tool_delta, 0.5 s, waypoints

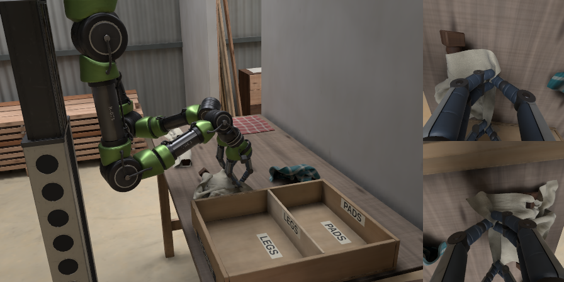R 67 606 1212, -3 100 -1, -97 -3 -24, 0, tips 0 -8 145, 12 4 145, -12 4 146. L 39 606 1344, -3 100 -1, 97 3 26, 0, tips 0 5 147, 12 -7 147, -12 -5 148. Base. Camera 685, -2 35 94, 100 4 0

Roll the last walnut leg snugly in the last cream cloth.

R504528466503500500500t500507497i500497499m500495498 L496472466497500500500t500489495i500507497m500509496 B500500500
